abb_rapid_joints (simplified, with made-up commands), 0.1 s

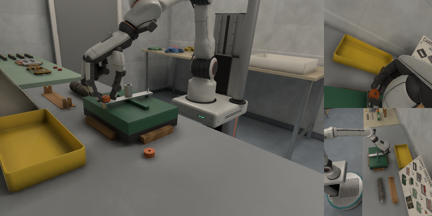R joints -14 12 97 -43 51 39, 691 94 937, 1 1 -100, 93 -38 0, 20, tips 23 46 176, 34 88 178, 9 85 177, -15 61 79, -31 59 72. Torso joints 362. Camera 1016 686 1145, -65 -67 -35, -73 68 4
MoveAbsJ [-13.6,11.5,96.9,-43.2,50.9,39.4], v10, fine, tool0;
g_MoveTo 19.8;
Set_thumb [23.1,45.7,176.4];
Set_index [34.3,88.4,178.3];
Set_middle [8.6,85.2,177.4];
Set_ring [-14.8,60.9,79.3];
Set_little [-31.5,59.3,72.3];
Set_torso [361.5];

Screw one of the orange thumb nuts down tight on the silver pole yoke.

MoveAbsJ [-18.1,16.8,90.0,-56.9,69.6,57.9], v600, fine, tool0;
g_MoveTo 5.1;
Set_thumb [24.7,55.9,173.9];
Set_index [32.8,81.0,176.2];
Set_middle [8.4,80.3,175.5];
Set_ring [-15.1,61.4,78.8];
Set_little [-30.8,59.2,72.3];
